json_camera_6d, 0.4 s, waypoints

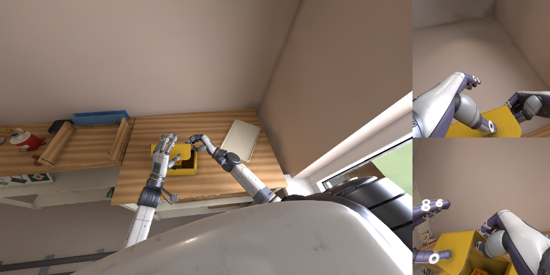R -89 31 678, -96 11 24, -9 -99 8, 2, tips 13 35 124, 21 52 125, 4 52 124, -13 54 121, -27 50 109. L -130 42 604, 41 -55 73, 5 81 58, 96, tips 16 6 124, 21 -106 124, 4 -107 125, -13 -106 122, -28 -105 102. Base. Head -18 53. Camera 740, 0 -60 -80
{"right": {"position": [-0.089, 0.031, 0.678], "rotation": [-0.247, -0.055, -0.967, -0.092, -0.993, 0.080], "gripper": 0.002, "thumb": [0.013, 0.035, 0.124], "index": [0.021, 0.052, 0.125], "middle": [0.004, 0.052, 0.124], "ring": [-0.013, 0.054, 0.121], "little": [-0.027, 0.050, 0.109]}, "left": {"position": [-0.130, 0.042, 0.604], "rotation": [0.911, 0.196, -0.362, 0.054, 0.814, 0.578], "gripper": 0.096, "thumb": [0.016, 0.006, 0.124], "index": [0.021, -0.106, 0.124], "middle": [0.004, -0.107, 0.125], "ring": [-0.013, -0.106, 0.122], "little": [-0.028, -0.105, 0.102]}, "base": [0.000, 0.000, 0.000], "head": [-0.309, 0.927]}

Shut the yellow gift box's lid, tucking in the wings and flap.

{"right": {"position": [-0.088, 0.063, 0.678], "rotation": [-0.237, 0.253, -0.938, -0.151, -0.963, -0.222], "gripper": 0.000, "thumb": [0.018, 0.051, 0.119], "index": [0.020, 0.043, 0.121], "middle": [0.005, 0.049, 0.122], "ring": [-0.012, 0.053, 0.121], "little": [-0.027, 0.050, 0.109]}, "left": {"position": [-0.130, 0.076, 0.644], "rotation": [0.911, 0.179, -0.372, 0.055, 0.841, 0.539], "gripper": 0.096, "thumb": [0.014, 0.009, 0.123], "index": [0.021, -0.106, 0.124], "middle": [0.004, -0.106, 0.125], "ring": [-0.013, -0.106, 0.121], "little": [-0.028, -0.104, 0.103]}, "base": [0.000, 0.000, 0.000], "head": [-0.310, 0.927]}
